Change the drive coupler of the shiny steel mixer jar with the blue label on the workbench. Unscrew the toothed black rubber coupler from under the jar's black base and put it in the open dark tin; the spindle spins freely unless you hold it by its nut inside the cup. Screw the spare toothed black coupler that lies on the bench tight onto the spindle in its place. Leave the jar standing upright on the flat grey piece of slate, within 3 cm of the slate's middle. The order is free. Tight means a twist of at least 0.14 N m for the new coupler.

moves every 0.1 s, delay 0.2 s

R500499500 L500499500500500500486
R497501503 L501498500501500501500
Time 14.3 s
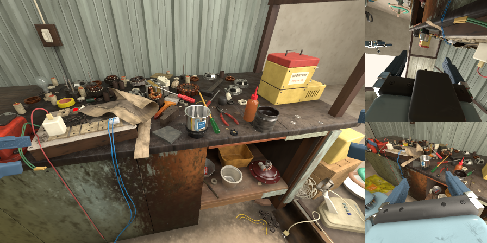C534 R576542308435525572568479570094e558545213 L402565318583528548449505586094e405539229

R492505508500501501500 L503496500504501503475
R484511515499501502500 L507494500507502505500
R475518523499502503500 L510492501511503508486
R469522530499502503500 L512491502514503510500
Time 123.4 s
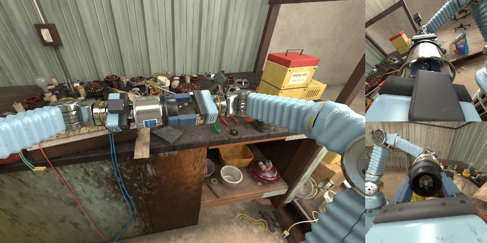C534 R484553346402501482483471594070e567537282 L480552345599504513509555417020e408539259

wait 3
L504498499500500499507
L504498499501499499500
L504498500503496497500
L504497500505492495500
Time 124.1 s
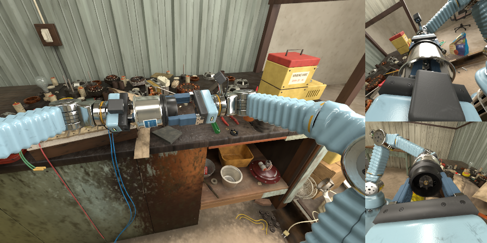C534 R484553346402501482483471594070e567537282 L480552345599503513509555417021e407539260

L503497500506490493500
R496498497500500501500 L504497500506490493507
L505497501505490492500
L506497501503490493500
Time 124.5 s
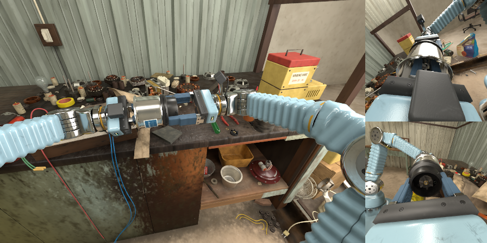C534 R484553346402502482482471594070e567537282 L480552345597496523521559422022e408538256

L507497501502493495507
L510497501
R493498496 L512497502
L514497501500499499507
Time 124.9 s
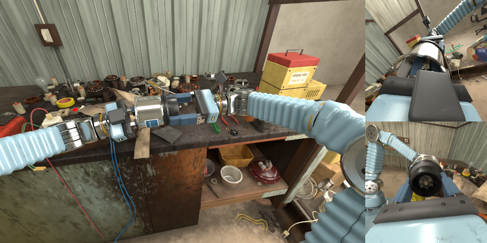C534 R485553347402502482482470594070e567537282 L480552346594488533533560427021e410536251

L515497501
L516497501
hold
hold
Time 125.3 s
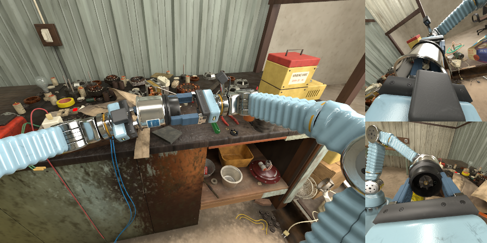C534 R486553347402502482483471594070e567537282 L482552346594488533533560427021e410536252

hold
R487497493 L514496500501500499490
R486497493 L515496500
L515496499500503501500
R485497493 L516496499500506503500
L516497499500508504500
